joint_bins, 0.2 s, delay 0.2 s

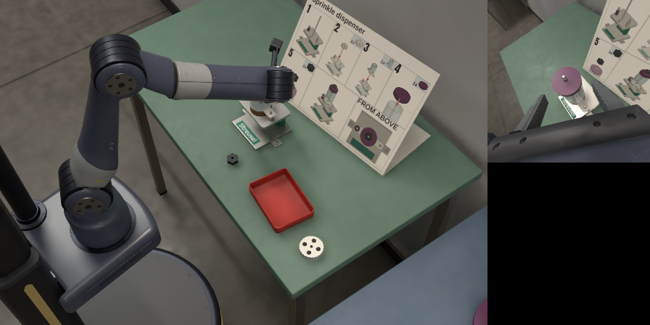R joints 28 28 82 48 74 78, 540 -80 217, 38 61 -70, 85 -53 -1, 79. Torso joints 426. Camera -182 -878 1361, 37 46 -81, 73 -68 -5

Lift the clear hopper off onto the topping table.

123 134 133 133 117 122 184 128
